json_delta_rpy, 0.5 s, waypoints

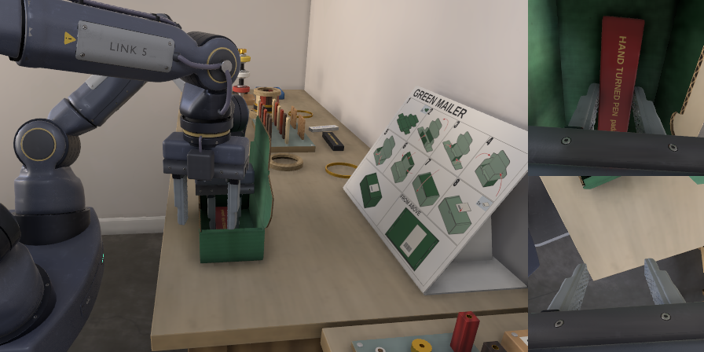R 391 -195 142, 0 0 -100, 96 -27 0, 62. L 432 3 21, 0 0 -100, -100 1 0, 35. Base. Camera 372 -760 445, 16 91 -39, 99 -16 4

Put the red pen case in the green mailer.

{"right": {"position": {"x": 0.2, "y": -0.2, "z": -0.1}}, "left": {"position": {"x": -0.4, "y": -0.3, "z": 0.2}, "rotation": {"roll": 0.1, "pitch": -0.1, "yaw": -0.1}, "grip": 0.46}, "base": {"forward": -0.1, "left": 0.1, "turn_left": 0.0}}
